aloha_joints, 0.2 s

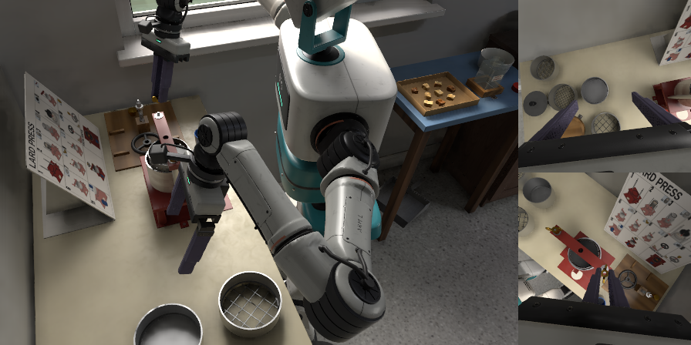R joints 117 55 -103 116 -76 74 15, 445 -175 288, 22 22 -95, 72 -70 0, 17. L joints 117 77 -89 136 -85 98 71, 368 308 312, 34 7 -94, 21 -98 0, 128. Torso joints 375. Base. Camera 284 798 997, -8 -69 -72, -100 8 4
[2.050, 1.335, -1.561, 2.367, -1.483, 1.707, 1.231, 1.00, 2.051, 0.955, -1.797, 2.031, -1.330, 1.299, 0.258, 0.13, 0.375, 0.000, 0.000, 0.000]

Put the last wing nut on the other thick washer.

[2.052, 1.334, -1.560, 2.369, -1.481, 1.708, 1.234, 1.00, 2.020, 0.938, -1.806, 2.023, -1.359, 1.267, 0.257, 0.00, 0.375, 0.000, 0.000, 0.000]
